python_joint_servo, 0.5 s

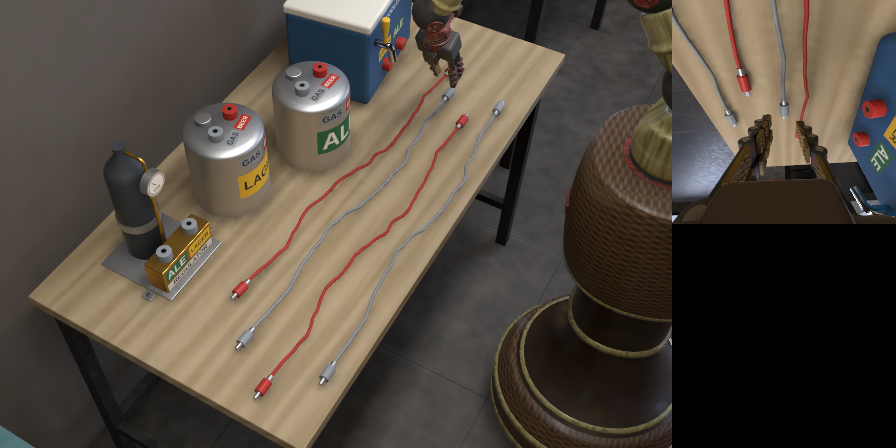R joints 15 36 11 105 -45 37 -51, 539 -253 104, -11 -40 -91, 96 -27 1, 39. Torso joints 249. Base. Camera 314 1349 1460, 19 -61 -77, -96 -29 -1
arm.servo_j([0.258, 0.624, 0.191, 1.839, -0.779, 0.637, -0.884])
arm.gripper.move(0.039)
torso.move(0.249)
base.move(0.000, 0.000, 0.000)

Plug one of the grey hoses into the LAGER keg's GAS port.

arm.servo_j([0.277, 0.705, 0.240, 1.788, -0.866, 0.581, -0.798])
arm.gripper.move(0.030)
